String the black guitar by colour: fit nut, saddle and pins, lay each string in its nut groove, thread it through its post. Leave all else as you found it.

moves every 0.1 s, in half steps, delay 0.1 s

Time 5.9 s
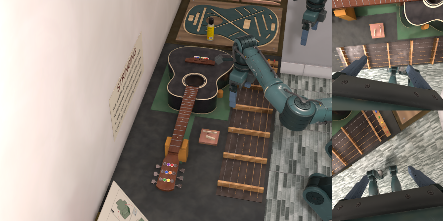C543 R632791667501600500552499585110e690747712 L557796587499600501552500586110e588753519

hold
R500494500 L500494500
R500482500e500482500 L500482500e500482500
R500466500e500464500 L500466500e500464500
R500454500e500456500 L500454500e500456500
R500450500e499456499 L500450500e500456500
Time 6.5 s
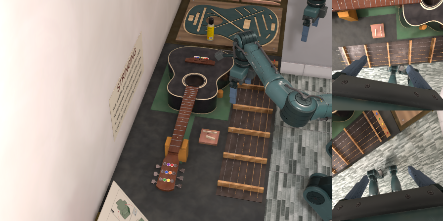C543 R632786667501600500552499585110e690743712 L557791587499600501552500586110e588749519

R500452500e499456499 L500452500e500456500
R500458500e500456500 L500456500e500458500
R500458500e500456500 L500458500e500458500
R500462500e500460500 L500464500e500458500
R500476500e500468503 L500476500e499466499
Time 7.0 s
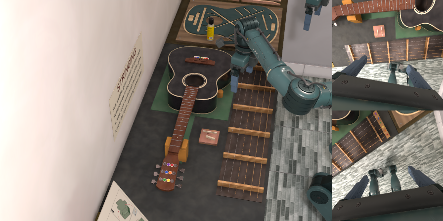C543 R632773667501600500552499585110e690730712 L557778587499600501552500586110e588737519

hold
R500500500
hold
hold
hold
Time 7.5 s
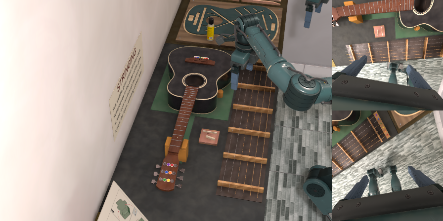C543 R632771667501600500552499585110e690726712 L557776587499600501552500586110e588733519

B501501501
B505504505
B510510511
B516517517
B522523523
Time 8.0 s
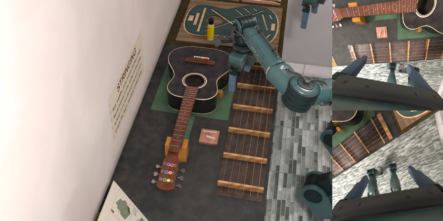C543 R627771664501600500550500586110e685726711 L553776583499600501550500587110e586733516

B527527528
B531531532
B533534535
B535536537
B535536538
